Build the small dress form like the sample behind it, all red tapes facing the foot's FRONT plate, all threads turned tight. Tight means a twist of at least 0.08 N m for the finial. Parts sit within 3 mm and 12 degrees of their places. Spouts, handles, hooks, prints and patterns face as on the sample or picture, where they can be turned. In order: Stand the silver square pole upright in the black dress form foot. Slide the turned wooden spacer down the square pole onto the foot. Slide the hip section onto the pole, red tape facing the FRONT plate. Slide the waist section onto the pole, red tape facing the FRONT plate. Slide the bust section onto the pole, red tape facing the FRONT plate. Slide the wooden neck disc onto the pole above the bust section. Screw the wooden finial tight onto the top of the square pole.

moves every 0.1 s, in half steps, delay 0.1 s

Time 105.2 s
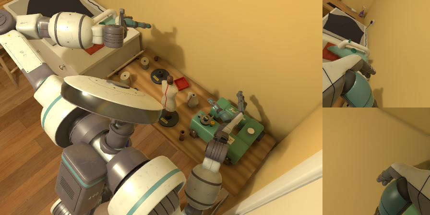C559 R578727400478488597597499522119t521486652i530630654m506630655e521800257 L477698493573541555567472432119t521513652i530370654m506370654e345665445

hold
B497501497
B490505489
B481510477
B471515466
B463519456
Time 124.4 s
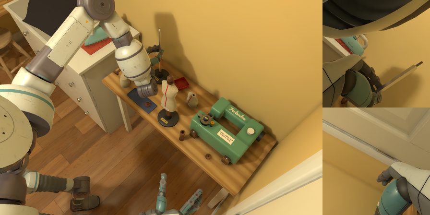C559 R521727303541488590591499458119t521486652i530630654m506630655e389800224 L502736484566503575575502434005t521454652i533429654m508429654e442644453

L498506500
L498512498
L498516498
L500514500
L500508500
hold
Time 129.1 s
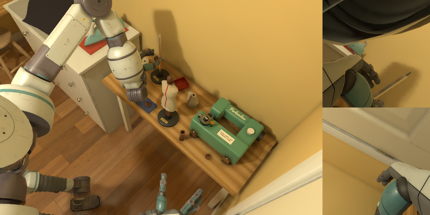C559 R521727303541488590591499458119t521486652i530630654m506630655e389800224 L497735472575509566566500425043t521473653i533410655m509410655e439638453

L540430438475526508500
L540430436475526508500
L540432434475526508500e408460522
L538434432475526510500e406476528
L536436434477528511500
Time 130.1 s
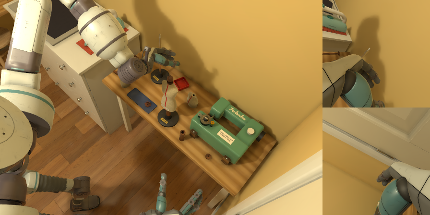C559 R521727303541488590591499458119t521486652i530630654m506630655e389800224 L519701433590542513528470409045t521475653i533409655m509410655e403612454

L533454420477530513500e474482492
L531458416479530513500e484486493
L530464414479530513500e495488492
L528474410479530513500
L526484405481530513500
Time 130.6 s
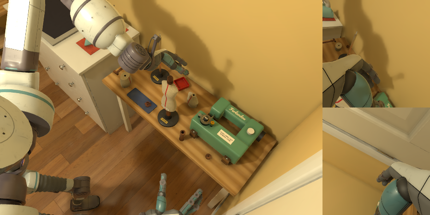C559 R521727303541488590591499458119t521486652i530630654m506630655e389800224 L527690409584551481508454412045t521475653i533409655m509410655e398607451

L520502403485530513500
L516520403489530513500e546516499
L508544412495526512500e558530506
L499568424501522510500e564526498
L492588441510516507500e572536499
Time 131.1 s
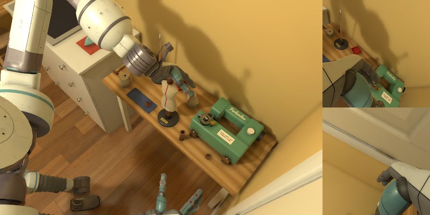C559 R521727303541488590591499458119t521486652i530630654m506630655e389800224 L531691382569556455491444418045t521475653i533409655m509410655e408608449

L487598457516512505500e576552507
L482604473518506501500e574554505
L481606485520504499500e574554499
L478606493522502497500e576562497
L478604501524498498500e578576501
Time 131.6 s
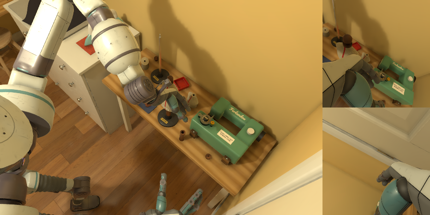C559 R521727303541488590591499458119t521486652i530630654m506630655e389800224 L527718372563565457485456411045t521475653i533409655m509410655e428620448

L478604507526496496500e581566487
L477606511526496494500e584550465
L477606515526496494500
L477602517528494496500e587556450
L481596517526494496500e576590473
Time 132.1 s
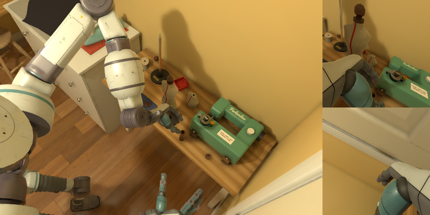C559 R521727303541488590591499458119t521486652i530630654m506630655e389800224 L521746375566571475486480403045t521475653i533409655m509410655e450636442

L483588517522494495500e554622499
L485566517516494495500e529608516
L491540511510496497500e511578517
L496514504e501542508
L498506500502500500500
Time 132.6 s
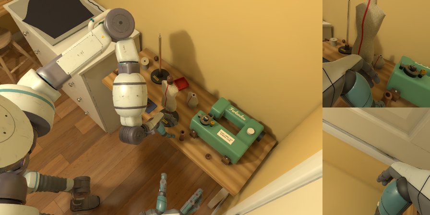C559 R521726303541488590591499458119t521486652i530630654m506630655e389800224 L517766380570571492490498401045t521475653i533409655m509410655e462661441

hold
hold
hold
hold
L506508500t500496500i500503500m500504500
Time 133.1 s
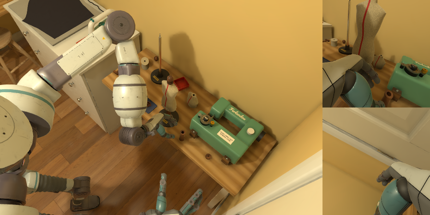C559 R521727303541488590591499458119t521486652i530630654m506630655e389800224 L517766380570571493490499401045t521475653i533409655m509410655e462662442

L516518499t500497500i500501500m500502500
L530536500t501493499i500503499m500503499
L540548501500500498500t500498500i500502500m500501500
L540546501t500499500i500501500m500502500
L532536498t500496499i500502500m500503499
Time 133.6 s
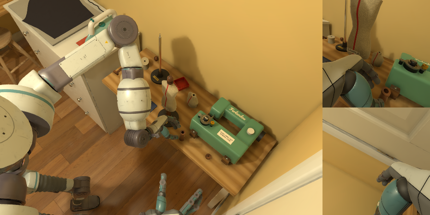C559 R521727303541488590591499458119t521486652i530630654m506630655e389800224 L523773380570571493490499400037t522469653i533412654m509413654e466666439

L524526498t500501500i500501500m501500500
L518520499m500499500
L510510499
Le498506506
hold
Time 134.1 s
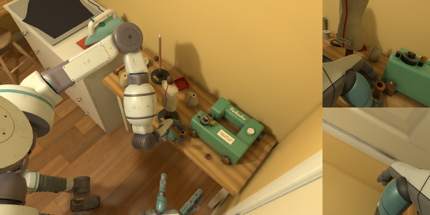C559 R521727303541488590591499458119t521486652i530630654m506630655e389800224 L529780379570571493490500400037t521470653i533413654m509414654e469670435

Li500501500m500501500
Lt500496500i500504500m500504500
hold
Li500504500m500504500
Lt500497500i500504500m500504500
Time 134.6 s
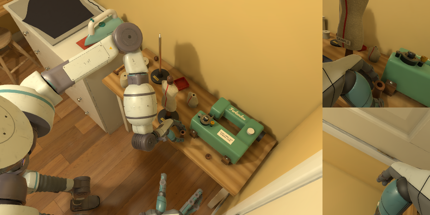C559 R521727303541488590591499458119t521486652i530630654m506630655e389800224 L529780379570571493490499401031t522468653i533416654m509417654e469671436

Li500504500m500504500
Lt500497500i500504500m500504500
Lt500497500i500504500m500504500
Lt500497500i500504500m500505500
Lt500502500i500502500m500499500
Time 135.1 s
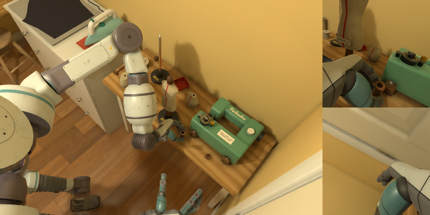C559 R521727303541488590591499458119t521486652i530630654m506630655e389800224 L529780379570571493490499401022t522465653i533422655m509422655e469671436

Lt500497499m500501499
Lt500492498i500502499m500502498
Lt501488497i499503498m500505498
L500488500t501490498
L500476500i499504499
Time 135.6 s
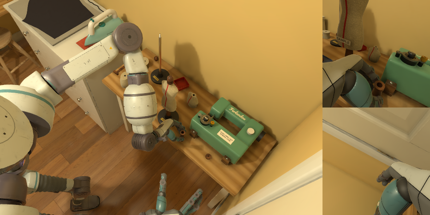C559 R521727303541488590591499458119t521486652i530630654m506630655e389800224 L529780379570571493490499401020t522463652i533423654m509423654e469671436

L500470500
L500474500e487494517
L500484500e487506517
hold
hold
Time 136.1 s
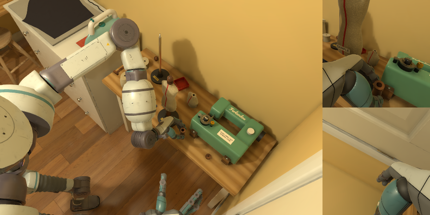C559 R521727303541488590591499458119t521486652i530630654m506630655e389800224 L529774379570571493490499400020t522463653i533423654m509423654e466669439

hold
L504486500500500504500
L510470501499500508500
L520444501501504514500e472470524
L528422502503506520500e462466534
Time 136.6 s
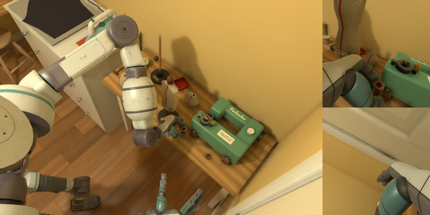C559 R521727303541488590591499458119t521486652i530630654m506630655e389800224 L530770379567574492490499401020t522463653i533423654m509423654e465666439

L534406506502506524500e462450526
L536398508502508524500e463432516
L535394514505508520500e463428512
L531400522507508518500e463440512
L530400532507508514500
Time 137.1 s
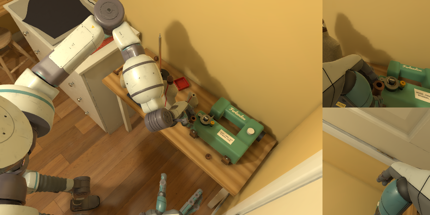C559 R521727303541488590591499458119t521486652i530630654m506630655e389800224 L539744382550586491483500401020t522463653i533423654m509423654e455652445

L525406544509506513500
L520410555510504507500e455462521
L512418565510502501500e450476529
L503430578510500495500e444488536
L494440586509496491500e435488540
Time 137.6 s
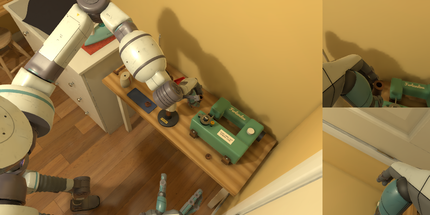C559 R521727303541488590591499458119t521486652i530630654m506630655e389800224 L544720396544590497479507403020t522463653i533423654m509423654e443640450

L484450591507494486500e431488538
L478456593507490484500e429498542
L472464594505488484500e429516546
L468470594503486484500e429530548
L462474596501482484500e427532545
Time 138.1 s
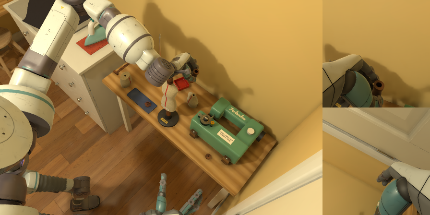C559 R521727303541488590591499458119t521486652i530630654m506630655e389800224 L539708422555584505488514402020t522463653i533423654m509423654e424640462

L458478595501480486500e429536542
L454480591501478488500e431538538
L452480589499478488500e432540534
L450480591497476488500e432546532
L448480591497474490500e436548528
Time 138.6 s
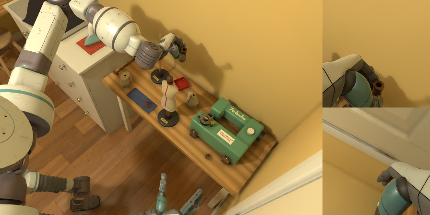C559 R521727303541488590591499458119t521486652i530630654m506630655e389800224 L527701447563576515508513401020t522463653i533423654m509423654e404650474

L446482587497472492500e444546522
L446480585494472494500e451544517
L444478585494470496500
L443478582492470495500
L445478577492470497500
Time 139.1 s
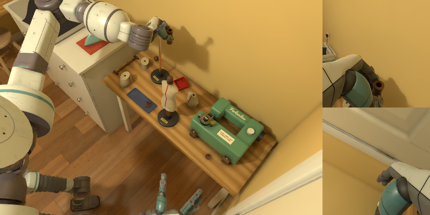C559 R521727303541488590591499458119t521486652i530630654m506630655e389800224 L512696471562573528534507406020t522463653i533423654m509423654e388663480

L450480567494472500500
L465486548496480500500
L478492529498488500500
L491494513498492500500
L498498504
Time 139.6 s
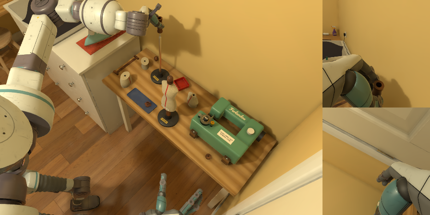C559 R521727303541488590591499458119t521486652i530630654m506630655e389800224 L502692485558574535550501414020t522463653i533423654m509423654e380670481

hold
L500500500502500502500t499492498i500504499
hold
hold
L502504496
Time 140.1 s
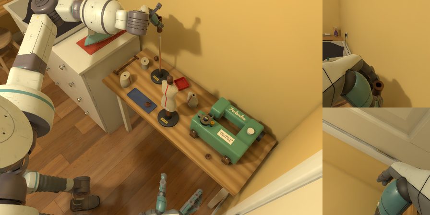C559 R521727303541488590591499458119t521486652i530630654m506630655e389800224 L502692485557574535551502414019t521463653i534424654m509423654e381670481

L504508494498500502500
L504510494
L502508494498500502500
L502504496
hold
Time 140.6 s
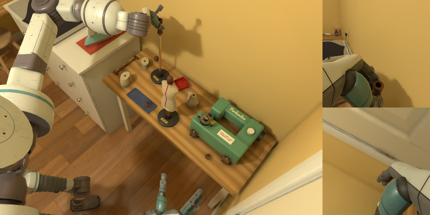C559 R521727303541488590591499458119t521486652i530630654m506630655e389800224 L502694484556575534551501414019t521463653i534424654m509423654e382669481

L500500500
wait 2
L500500500498500502500
L500504502496500504500
L500516502
L500530500
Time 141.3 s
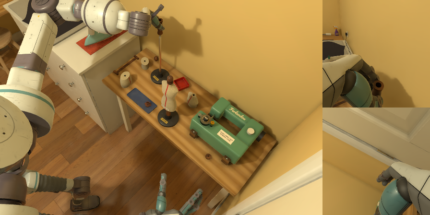C559 R521727303541488590591499458119t521486652i530630654m506630655e389800224 L502694484555577533551501414019t521463653i534424654m509423654e382668481

L500534500
L500528500
L500520500t501492498
L500516500
hold
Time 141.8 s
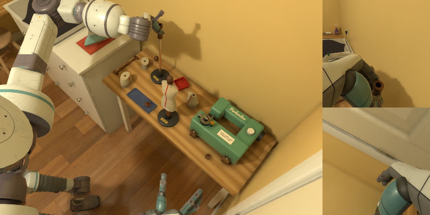C559 R521727303541488590591499458119t521486652i530630654m506630655e389800224 L502701484555577533551500414019t521463653i534424654m509423654e382670481

hold
hold
L500512500
L500528500
L500554500
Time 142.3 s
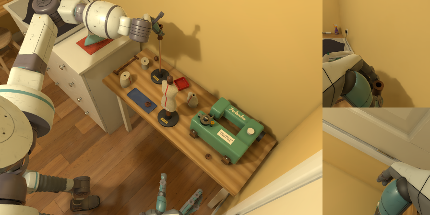C559 R521726303541488590591499458119t521486652i530630654m506630655e389800224 L502703484555577533551500414019t522463653i534424654m509423654e382670481

L500574500
L500588500e504524502
L500592500e502520502
L498596500e506508500
L500592498e510504501
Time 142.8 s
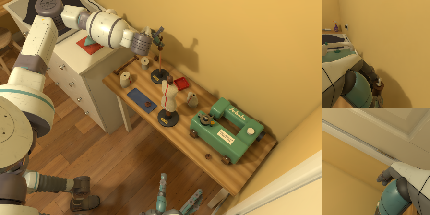C559 R521727303541488590591499458119t521486652i530630654m506630655e389800224 L502724484554577533551500414019t522463653i534424654m509423654e382675482

L500594498
L500596500
L500594500
L498592498500502502500
L498588498e538502494
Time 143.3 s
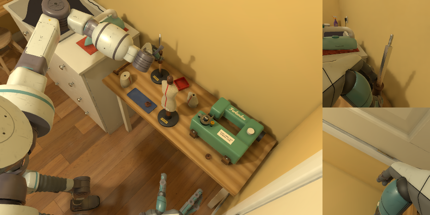C559 R521727303541488590591499458119t521486652i530630654m506630655e389800224 L502749484555577533551500414019t522463653i534424654m509423654e388674481

L500580498
L500562498
L500538500
L498520500
L498510500t500494499i499503499m500504499
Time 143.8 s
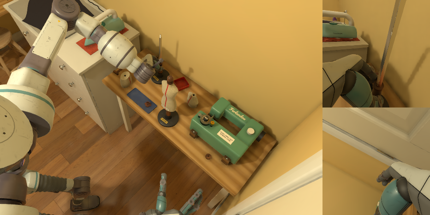C559 R521727303541488590591499458119t521486652i530630654m506630655e389800224 L502768484554577533551501414019t522463653i534424654m509423654e397673480

Lt500498500i500501500m500501500
L500502500t500501500i500499500m500499500
hold
Lt500501500i500499500m500499500
Lt500501500i500499500m500499500
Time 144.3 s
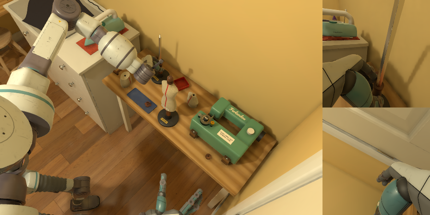C559 R521727303541488590591499458119t521486652i530630654m506630655e389800224 L502769484554577533551501414022t522464653i534422654m509421654e398673480

Lt500503500i500497500m500497500
Lt500506500i500493500m500493500
Li500493500
Lt499503500
hold
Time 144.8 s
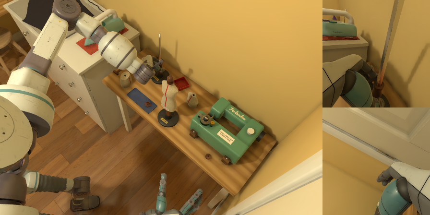C559 R521727303541488590591499458119t521486652i530630654m506630655e389800224 L502770484554577533551501414034t522470653i534416654m509415654e398673480

hold
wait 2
L492492495t500503500i500496500m500496500
L485482491t500506500i500493500m500493500
L471468484i500494500m500494500
L459456477498498500500t500501500i500499500m500499500
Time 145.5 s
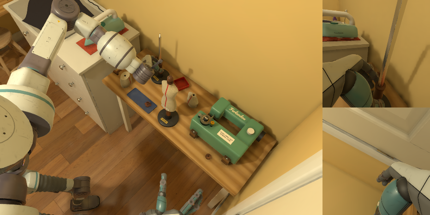C559 R521727303541488590591499458119t521486652i530630654m506630655e389800224 L500768483554577533551501414042t521473653i534411654m509410654e395674480

L442462468494494500500t500503500i500498500m500498500
L438470460490492499500t500506500i500495500m500495500
L479468451480496497500t500509500i500491500m500491500
L524460445470500492500t500511500i500490500m500490500
L520466439475494490500t500511500i500490500m500490500
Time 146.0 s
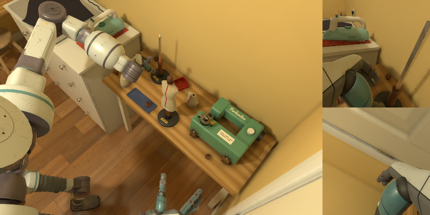C559 R521726303541488590591498458119t521486652i530630654m506630655e389800224 L489758473554579528554493416057t521480653i534403655m509403654e380681482

L486482439486482493500m500493500
L445504454500474498500
L414522472508470503500
L399534483514468505500e500516502
Re500500500 L397536487516470505500e502514500
